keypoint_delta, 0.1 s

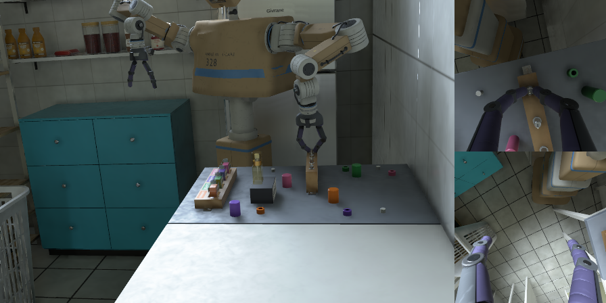R -370 274 2079, 0 100 0, 78 0 -62, 126, tips 0 -74 146, 0 74 147. L 263 495 1723, 9 97 24, 94 0 -34, 7, tips 0 12 146, 0 -12 146. Base. Camera 581, -2 27 96, 100 7 0

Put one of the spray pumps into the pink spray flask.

R500500500500500500500500500t500500500i500500500 L500500500493499502507499497t500493498i500509497
